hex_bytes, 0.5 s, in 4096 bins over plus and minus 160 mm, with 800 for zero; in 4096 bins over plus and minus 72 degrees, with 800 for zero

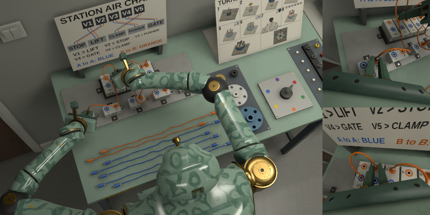R -141 1375 745, -45 72 52, 76 0 65, 12. L -248 1390 566, 12 72 68, 99 0 -17, 12. Base. Camera 1461, 3 92 39, 100 -3 0

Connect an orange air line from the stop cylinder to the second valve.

7D4805837800800800FFF7D180882F800800800FFF800800800
